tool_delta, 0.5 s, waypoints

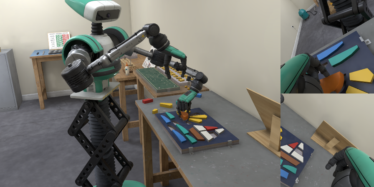R 135 303 1117, 1 100 0, 97 -1 23, 27, tips 15 18 125, 15 76 126, 7 44 74, -10 40 66, -21 39 60. L 221 623 1471, -2 100 0, 90 2 42, 21, tips 15 -22 124, 15 -71 126, 6 -44 67, -10 -41 60, -21 -40 54. Base. Camera 1522, -2 32 95, 100 5 0

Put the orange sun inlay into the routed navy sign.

R500500500500500500501t500500500m500500500r500500500l500500500 L503499504501498500485t501493499i500505499m500500500r500501500l500500500 B500500500
